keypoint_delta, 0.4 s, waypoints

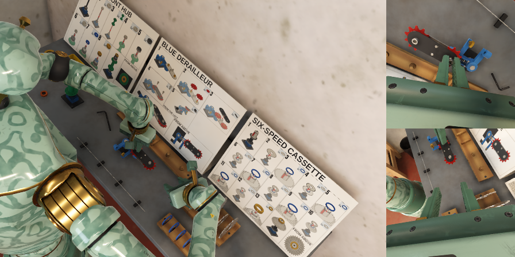R 106 1144 621, -37 71 60, 85 -1 52, 38. L -19 1235 805, 0 100 1, -88 0 47, 9. Base. Camera 1314, 12 80 59, 99 -14 0

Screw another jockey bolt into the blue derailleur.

L500503500508501496493501504
